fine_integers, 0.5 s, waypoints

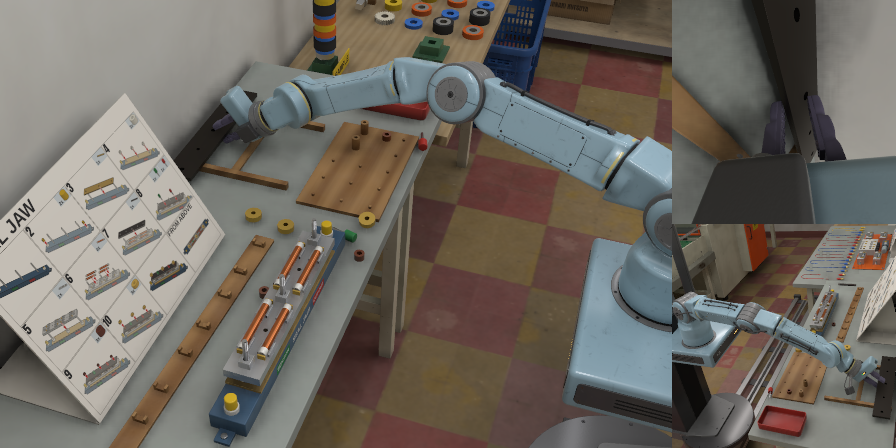R 908 -156 16, 81 0 -59, 59 0 81, 23. Base. Camera 238 1088 1003, 25 -71 -66, -94 -33 0
90808,-15645,1603,16567,16528,8426,2340,0,0,0

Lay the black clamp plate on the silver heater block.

90735,-15684,1648,16558,16514,8420,0,-2,15,0
